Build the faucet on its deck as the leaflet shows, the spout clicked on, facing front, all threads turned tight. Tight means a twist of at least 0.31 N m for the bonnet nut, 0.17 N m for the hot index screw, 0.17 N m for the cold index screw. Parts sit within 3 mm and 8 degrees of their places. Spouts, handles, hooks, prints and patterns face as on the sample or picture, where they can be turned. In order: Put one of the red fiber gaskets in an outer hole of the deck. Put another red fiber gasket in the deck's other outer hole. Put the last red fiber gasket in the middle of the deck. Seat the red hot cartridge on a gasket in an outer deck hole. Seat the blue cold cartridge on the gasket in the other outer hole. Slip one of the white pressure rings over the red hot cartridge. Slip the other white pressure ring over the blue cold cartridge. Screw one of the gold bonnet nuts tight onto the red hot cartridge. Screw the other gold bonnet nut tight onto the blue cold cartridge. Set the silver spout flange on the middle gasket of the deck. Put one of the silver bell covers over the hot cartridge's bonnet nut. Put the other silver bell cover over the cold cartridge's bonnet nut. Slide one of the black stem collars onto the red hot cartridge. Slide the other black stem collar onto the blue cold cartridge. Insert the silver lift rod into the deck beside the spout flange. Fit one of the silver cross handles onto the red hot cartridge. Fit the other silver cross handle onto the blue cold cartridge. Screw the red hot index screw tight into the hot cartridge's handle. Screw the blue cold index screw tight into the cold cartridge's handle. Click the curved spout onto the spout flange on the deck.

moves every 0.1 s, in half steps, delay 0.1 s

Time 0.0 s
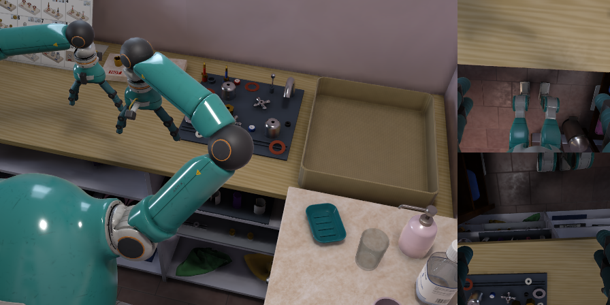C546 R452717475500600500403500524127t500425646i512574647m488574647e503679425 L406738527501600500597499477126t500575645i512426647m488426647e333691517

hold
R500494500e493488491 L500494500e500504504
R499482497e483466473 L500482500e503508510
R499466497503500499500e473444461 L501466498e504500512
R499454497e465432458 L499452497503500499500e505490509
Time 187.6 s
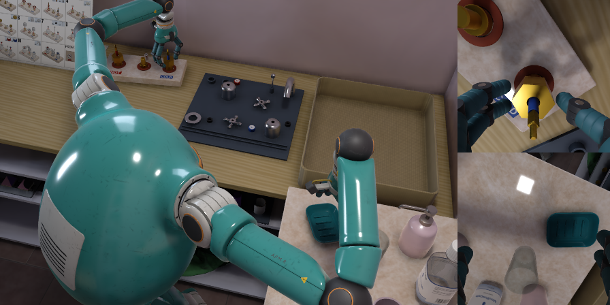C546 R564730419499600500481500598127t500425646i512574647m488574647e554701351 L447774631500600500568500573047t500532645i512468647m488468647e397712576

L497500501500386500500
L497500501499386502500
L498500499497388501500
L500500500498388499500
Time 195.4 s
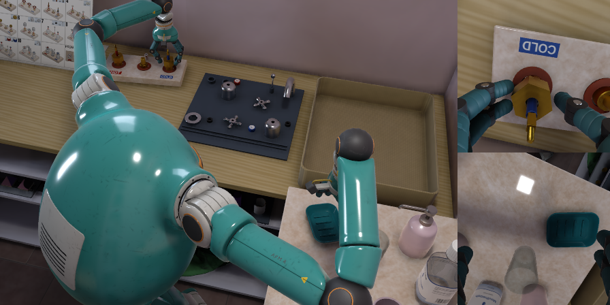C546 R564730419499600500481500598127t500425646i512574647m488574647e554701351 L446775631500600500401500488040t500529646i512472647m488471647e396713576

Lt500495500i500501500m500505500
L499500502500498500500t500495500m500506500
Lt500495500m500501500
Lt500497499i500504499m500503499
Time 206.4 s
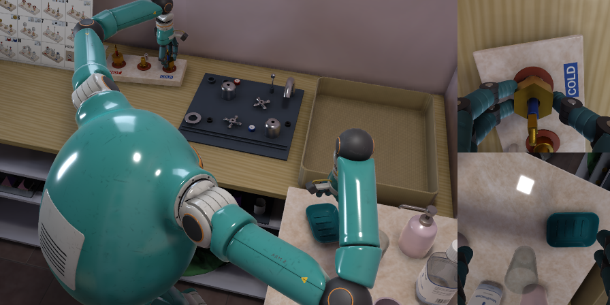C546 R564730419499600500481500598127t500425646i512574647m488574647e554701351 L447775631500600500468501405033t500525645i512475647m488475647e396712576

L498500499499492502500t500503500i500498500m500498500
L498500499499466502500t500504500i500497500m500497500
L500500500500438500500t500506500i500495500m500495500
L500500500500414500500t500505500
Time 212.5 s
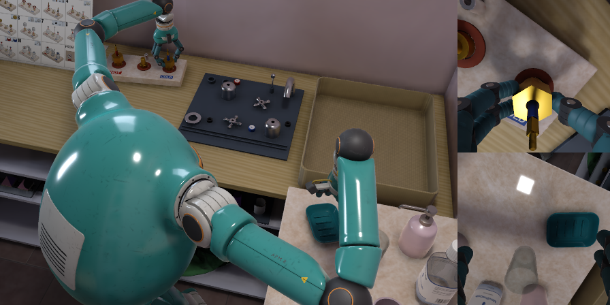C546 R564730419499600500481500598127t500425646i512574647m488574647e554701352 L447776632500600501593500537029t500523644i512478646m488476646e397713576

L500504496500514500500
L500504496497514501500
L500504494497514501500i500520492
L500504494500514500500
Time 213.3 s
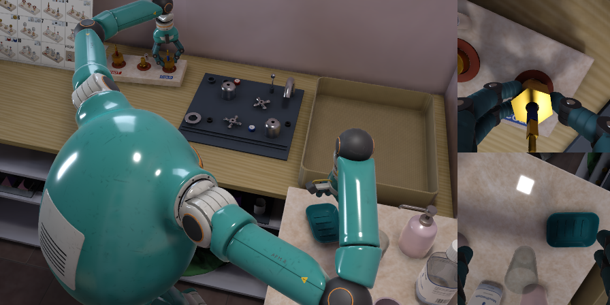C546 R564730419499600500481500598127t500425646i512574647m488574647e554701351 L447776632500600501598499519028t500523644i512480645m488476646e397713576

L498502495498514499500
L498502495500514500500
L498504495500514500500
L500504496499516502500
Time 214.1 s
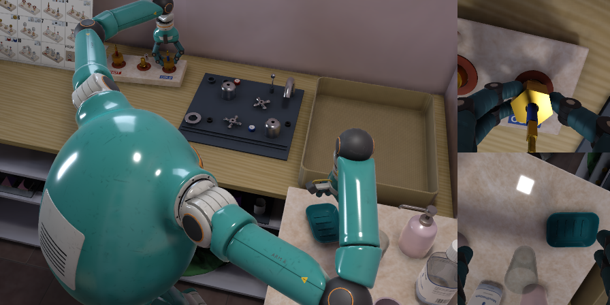C546 R564730419499600500481500598127t500425646i512574647m488574647e554701351 L447776631501600501600499501027t500523644i512481645m488476646e397713576

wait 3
Lt500475489i500514495m500522492
Lt500490497i500505499m500509498
Lt500501500i500499500m500499500
Lt500502500i500498500m500498500
Lt500503500i500497500m500497500
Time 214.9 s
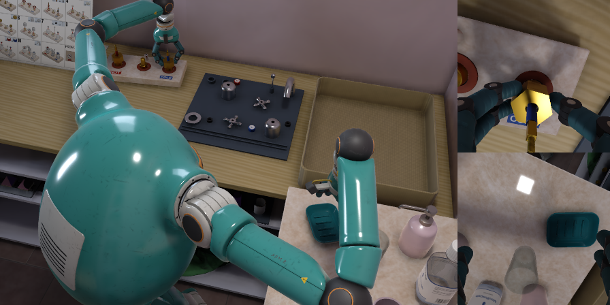C546 R564730419499600500481500598127t500425646i512574647m488574647e554701351 L447776631500600501600500505031t500524644i512479645m488474647e397713576

Lt500503500i500496500m500497500
Lt500508501i500490501m500493500
Lm500495500
Li500493501m500497500
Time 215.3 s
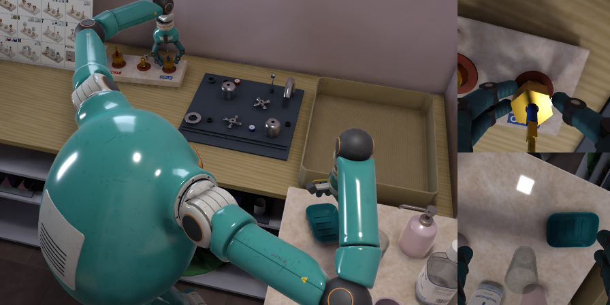C546 R564730419499600500481500598127t500425646i512574647m488574647e554701351 L447776631500600500600500505044t500531645i512472646m488468647e397713576

hold
Li500498500
Lt500501500
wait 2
L500476500
L502450494
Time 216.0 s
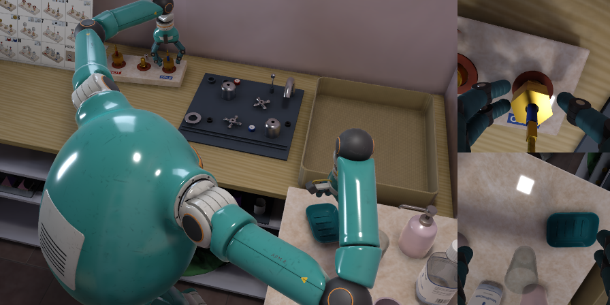C546 R564730419499600500481500598127t500425646i512574647m488574647e554702351 L447776631500600500600500505049t500533645i512468646m488468647e397713576

L511440468
L522446436500502500500t500504500i500495500m500496500
L533464408500510500500t500508500i500492500m500492500
L540486391500518500500
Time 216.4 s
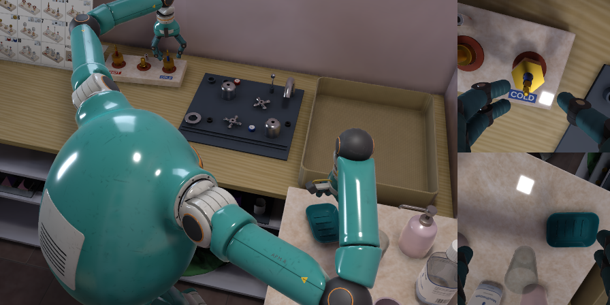C546 R564730419499600500481500598127t500425646i512574647m488574647e554701351 L450763622500600501600500503052t500535645i512466646m488466647e391706575

L545496385498524499500
L545500385497528501500
L546502383497530501500
L545504385498532499500
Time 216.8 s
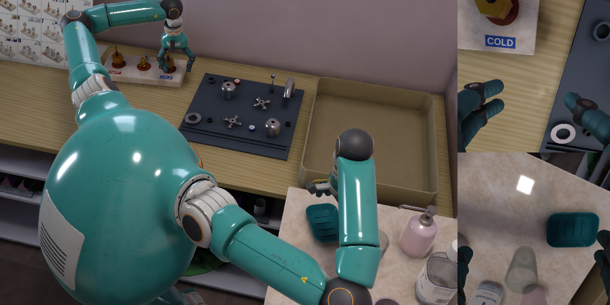C546 R564730419499600500481500598127t500425646i512574647m488574647e554701352 L460763597499600501599501484064t500541645i512460646m488460647e390704574

L543516386498532499500
L540532391498532499500
L534554412498530499500
L525568439498528499500
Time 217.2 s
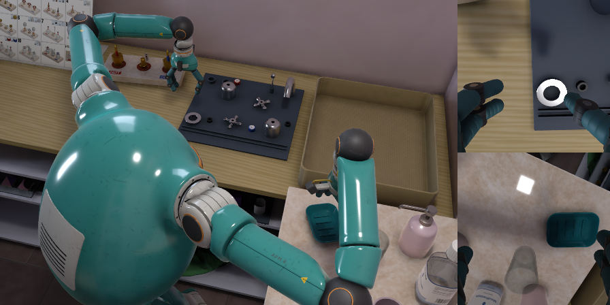C546 R564730419499600500481500598127t500425646i512574647m488574647e554701352 L469768573500600501592500461064t500541645i512460646m488460646e396712576

L514566465498526499500
L505552487500522500500
L501530498500512500500
L500510500
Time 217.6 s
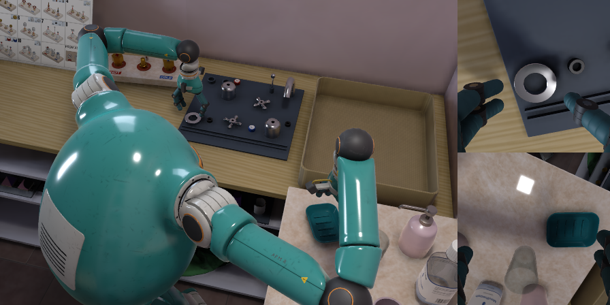C546 R564730419499600500481500598127t500425646i512574647m488574647e554701352 L472781566500600500584500445064t500541645i512460646m488460646e398719576

hold
hold
L502510501
L506520500
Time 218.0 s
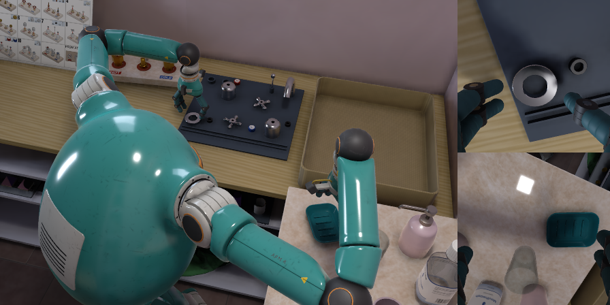C546 R564730419499600500481500598127t500425646i512574647m488574647e554701351 L472782566500600500584500445064t500541645i512460646m488460646e399719576

L504524500
L502520501
L500510500
hold
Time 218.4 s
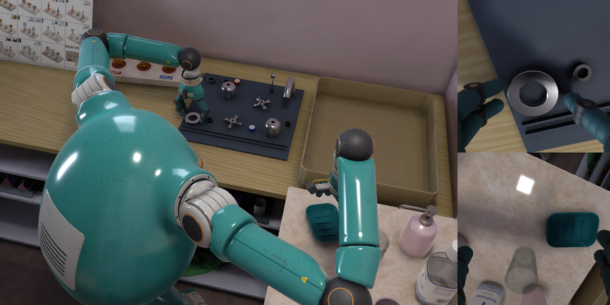C546 R564730419499600500481500598127t500425646i512574647m488574647e554701351 L473786566500600500584500445064t500541645i512460646m488460646e399722576

L500500500
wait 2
L502502501
L502506501
L502508501
L500508500
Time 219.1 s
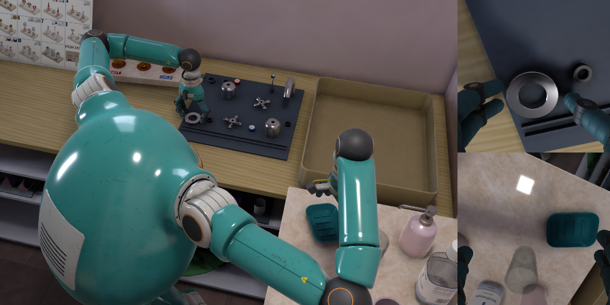C546 R564730419499600500481500598127t500425646i512574647m488574647e554701351 L473787567500600500584500445064t500541645i512460646m488460646e400722576

L500508500
L500508500
L500500500i500499501
hold
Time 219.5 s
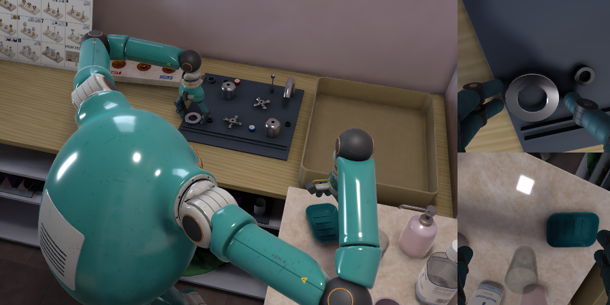C546 R563730419499600500481500598127t500425646i512574647m488574647e554701351 L473788567500600501584501445064t500541645i512460646m488460646e400723576

hold
hold
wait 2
Lt500495500i500505500m500505500
hold
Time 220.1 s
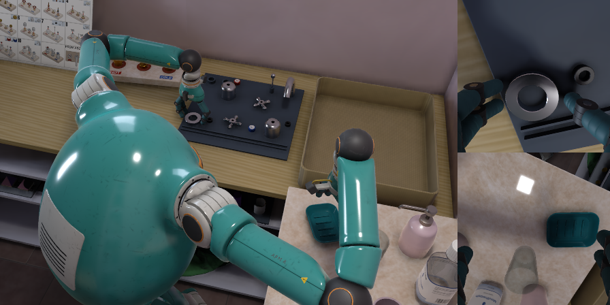C546 R564730419499600500481500598127t500425646i512574647m488574647e554701351 L473787567500600500584500445063t500541645i512460647m488461647e400723576

Lt500495500m500505500
Lt500495500i500505500m500505500
Lt500495500i500505500m500505500
Lt500495500i500505500m500505500
Lt500501500i500505500m500499500
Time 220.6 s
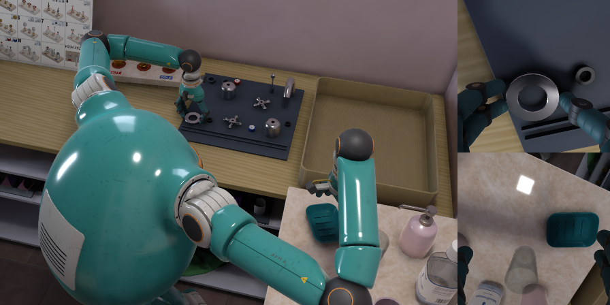C546 R564730419499600500481500598127t500425646i512574647m488574647e554701351 L473787567500600500584501445053t500535646i512463647m488466647e400723576

Lt500501500i500505500
Li500505500
Li500505500
Li500505500
Li500506500
hold
Lt500499500i500501500
Lt500494499i500505499m500504499
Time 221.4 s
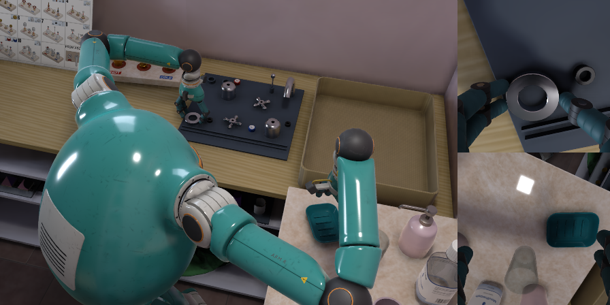C546 R564730419499600500481500598127t500425646i512574647m488574647e554701351 L473787567500600500584501445050t500533645i512467647m488466646e400723576

Lt500489498i500509498m500508499
Lt500486497i500512497m500511498
hold
Lt500487497i500512498m500511498
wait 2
L500476500
L497448503
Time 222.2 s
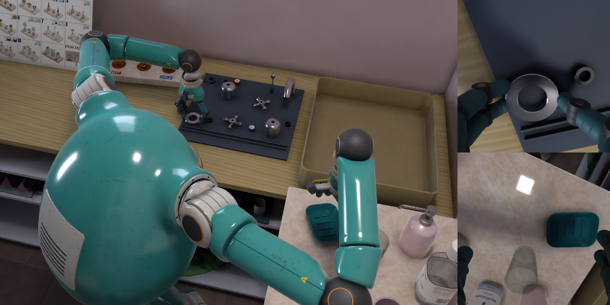C546 R564730419499600500481500598127t500425646i512574647m488574647e554702351 L473786566500600500584500445049t500533645i512468646m488467646e400722576

L489422517
L476410533500502500500
L458418556
L442436578498502499500
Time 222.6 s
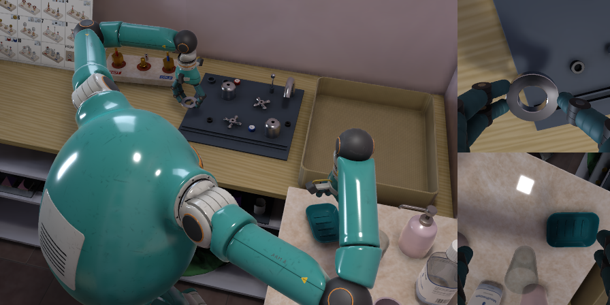C546 R564730419499600500481500598127t500425646i512574647m488574647e554701351 L468768574500600500583500444048t500533645i512468646m488467646e393709575

L432456591498504499500
L428472596500504500500
L427486600
L427494600502504501500
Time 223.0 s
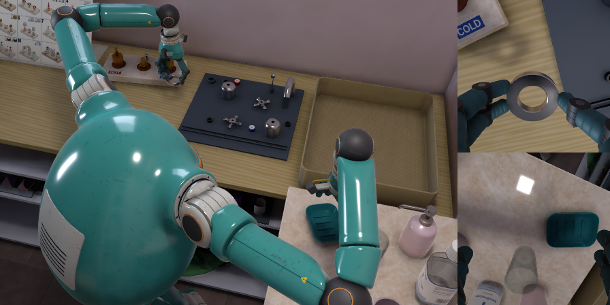C546 R564730419499600500481500598127t500425646i512574647m488574647e554702351 L452761594501600500582499443048t500533645i512468646m488467646e382696570

L427500600
L424502601500504500500
L424502601500504500500
L427502598502504501500
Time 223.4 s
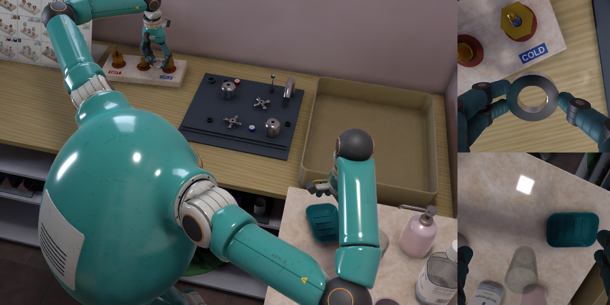C546 R564730419499600500481500598127t500425646i512574647m488574647e554702351 L436761616501600499580499440048t500533645i512468646m488467646e380694568

L433512589501504503500
L442522578501504503500
L464534552502504501500
L483538525
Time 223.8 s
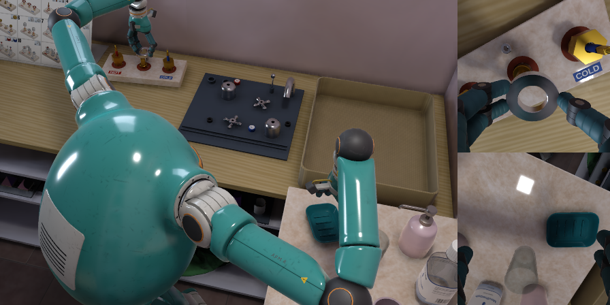C546 R564730419499600500481500598127t500425646i512574647m488574647e554702351 L424765632500600499579499438048t500533645i512468646m488467646e383701571

L494526508
hold
hold
hold
